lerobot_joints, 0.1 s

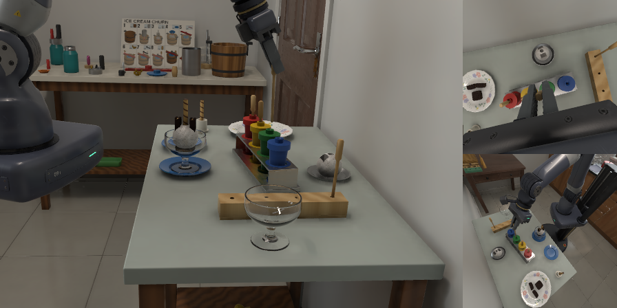R joints -28 26 87 0 39 0, 530 251 249, 40 21 -89, 47 -88 0, 11. Torso joints 514. Camera 702 -731 395, -25 91 -33, 96 27 4
{"j1.pos": -28.1, "j2.pos": 26.1, "j3.pos": 87.3, "j4.pos": -0.1, "j5.pos": 39.3, "j6.pos": 0.2, "grip.pos": 10, "t1.pos": 513.9}

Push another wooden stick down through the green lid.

{"j1.pos": -28.0, "j2.pos": 26.1, "j3.pos": 87.8, "j4.pos": -0.1, "j5.pos": 38.8, "j6.pos": 0.1, "grip.pos": 7, "t1.pos": 513.9}
